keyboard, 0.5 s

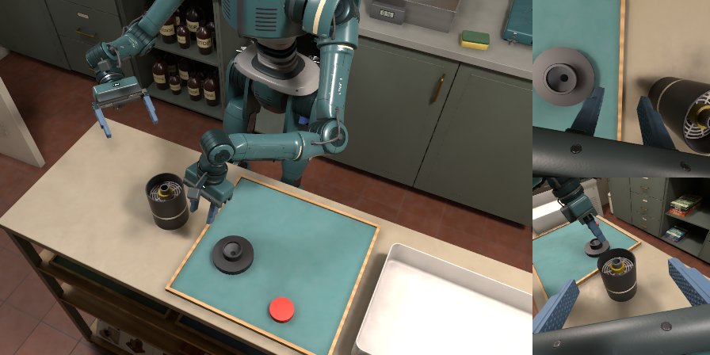R -333 851 874, 44 40 -81, -86 -10 -51, 110. L -149 955 680, -23 96 -15, -80 -10 59, 42. Base. Camera 1932, 0 77 64, 100 -1 0

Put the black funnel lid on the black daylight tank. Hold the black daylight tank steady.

R> d41 f96 s34 e8 l5 L> d47 f18 s35 i8 q17 l7
